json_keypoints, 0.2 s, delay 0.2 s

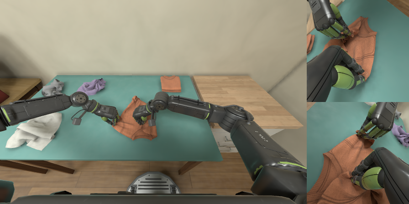R 412 73 844, -1 0 -100, 21 98 0, 0, tips 15 39 125, 20 51 126, 3 49 126, -12 47 122, -28 49 109. L 410 235 839, -1 0 -100, -9 100 1, 0, tips 14 -36 125, 21 -51 126, 4 -49 126, -13 -47 122, -27 -49 109. Base. Head 0 48. Camera 102 2 1370, 67 0 -74, 0 -100 0
{"right": {"points": [412.6, 73.5, 963.9, 409.6, 63.6, 844.0, 413.8, 83.1, 843.9], "thumb": [14.5, 38.8, 125.4], "index": [20.0, 51.3, 125.8], "middle": [3.3, 49.0, 126.5], "ring": [-12.4, 47.1, 121.9], "little": [-27.6, 48.6, 109.3]}, "left": {"points": [411.3, 235.0, 958.5, 409.0, 245.4, 838.6, 410.7, 225.5, 838.5], "thumb": [14.2, -36.0, 125.4], "index": [20.8, -50.7, 125.8], "middle": [3.7, -48.8, 126.3], "ring": [-12.7, -47.4, 121.9], "little": [-27.1, -49.3, 108.9]}, "base": [0.0, 0.0, 0.000], "head": [0.002, 0.836]}

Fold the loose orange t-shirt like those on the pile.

{"right": {"points": [412.5, 69.0, 975.5, 409.5, 58.9, 855.5, 413.7, 78.5, 855.4], "thumb": [17.1, 60.3, 117.5], "index": [19.8, 39.5, 121.4], "middle": [4.4, 42.0, 122.8], "ring": [-12.4, 46.9, 121.9], "little": [-27.5, 48.6, 109.3]}, "left": {"points": [411.3, 235.2, 958.5, 409.0, 245.7, 838.5, 410.7, 225.8, 838.4], "thumb": [16.9, -58.5, 117.5], "index": [20.1, -38.2, 120.9], "middle": [4.1, -42.5, 122.2], "ring": [-12.7, -47.8, 121.8], "little": [-27.1, -49.2, 108.9]}, "base": [-0.1, 0.0, 0.000], "head": [0.005, 0.835]}
